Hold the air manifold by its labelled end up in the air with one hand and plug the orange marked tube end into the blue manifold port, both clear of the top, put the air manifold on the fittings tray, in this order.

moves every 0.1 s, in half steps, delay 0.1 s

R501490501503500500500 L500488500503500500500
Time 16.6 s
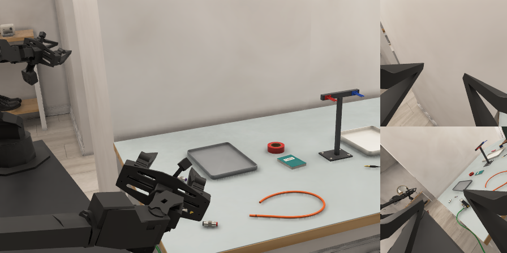C521 R484593442507508599591539490066 L385575656551512585580531448066

R504492504500500497500 L509504495499504501500
R508496506496500496500 L520530486493510504500
R515500510492498491500 L539566469484520509500
R522500518488496487500 L559600452476530515500
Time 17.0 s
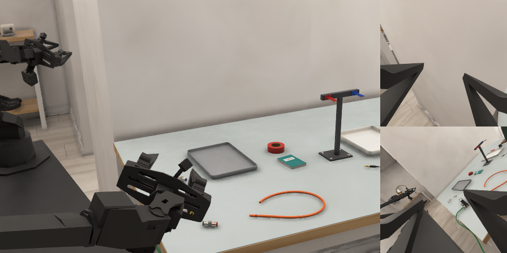C521 R485595443507512599592537489066 L388580654555517582576532443066

R528500523483496483500 L571620433470538520500
R532500528482494481500 L576630420470544523500
R533498532481492477500 L576630409470548526500
R533498535481488477500 L576626400470552526500
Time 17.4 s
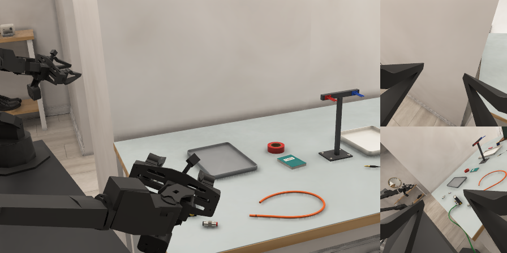C521 R489597446506521598595529488066 L397598644566535566559530425066

R534496539479484475500 L577618392468556527500
R537494545478480474500 L575608382470562529500
R541494552477474470500 L574594372469568532500
R546496561475468468500 L573580365471574533500
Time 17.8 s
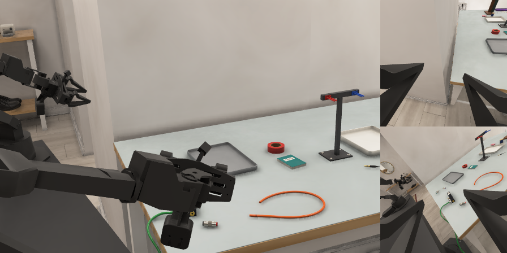C521 R496599453499536593599514496066 L410618623576558531523520405066

R552500566475462465500 L573566362472580535500
R557506572474456464500 L579546365476586533500
R563514575473450462500 L590524371479588531500
R570520577470446462500 L604510371482590528500
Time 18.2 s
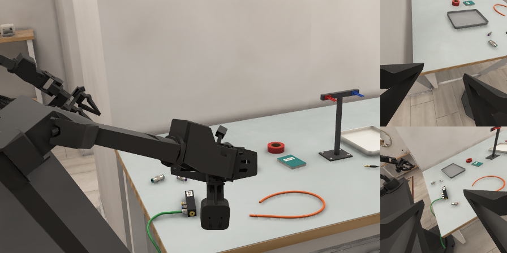C521 R503601461488549586599500514066 L420627604569572493482508402066

R573528574470444462500 L619498376485588525500
R570534568470442462500 L629492380490584521500
R569538564471442464500 L638488383493578515500
R568540557471444467497 L639484385494572511500
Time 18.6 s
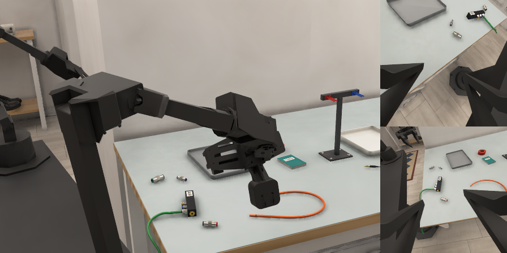C521 R516609472473569567587488548066 L440628582544579457436494424066

R566542553473448468500 L640482386497564508500
R565542548474452470494 L637482386498558504496
R561540547474454470500 L638484383500554500500
R558538547477454470494 L636488379500550497497
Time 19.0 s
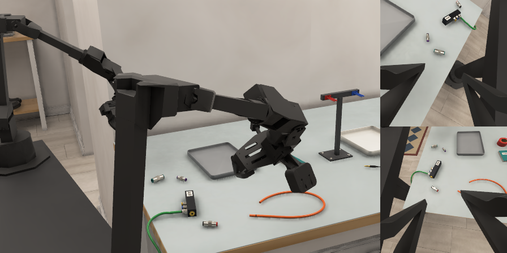C521 R526618478469583546570487570052 L460627564525580445415490448060

R555536547477454470500 L634490373500548494500
R554536548477456470492 L628490370502544493496
R552536550475458468500 L621492366502542490500
R550536552475458465487 L614496364502540487493
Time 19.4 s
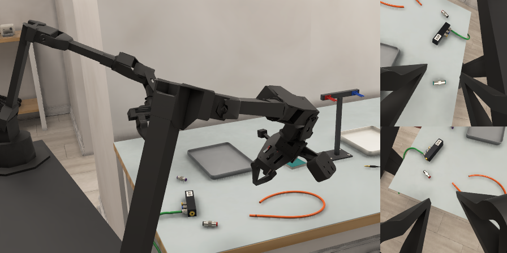C521 R533626483472592529553490584043 L476628547513580441406491467055

R542536559476456463500 L607502363502538484500
R535540566477454461500 L600508361501534480500
R527542566481458463500 L583514378499528482500
R520544559487464469500 L562520403499522482500
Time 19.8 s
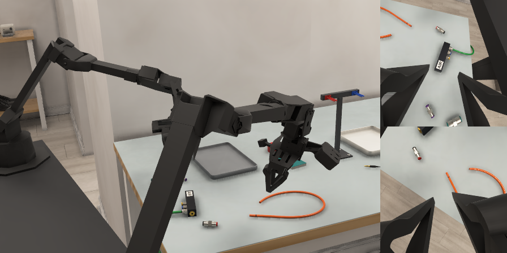C521 R539635491485598509530496595030 L491633527507580440401498485048

R513532543494476479500 L540516437
R512512527 L525502468
R509494516
hold
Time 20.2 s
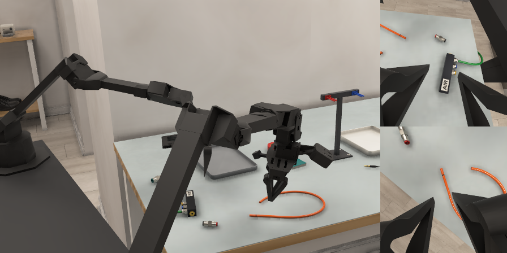C521 R540642495491600503520499598030 L495638519506580440400500490048

L510474493
R500494511504496496500 L506478492496500493500
R488516511502494496500 L497486489493500493500
R477536516500492497500 L488502487492498494500
R466550519497490500500 L482514487
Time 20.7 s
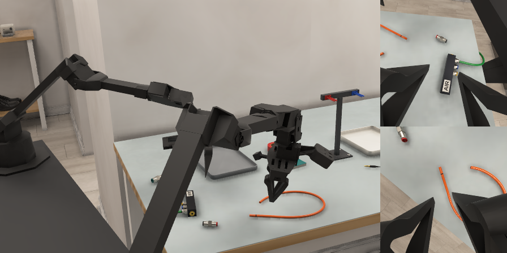C521 R540645496492600503519499598030 L494641519506579439401500490048

R473548520500490500500 L488524490493498496500
R488538514 L493538493494498497500
R503524506 L499536496496498498500
R507510502503500500500 L500530497
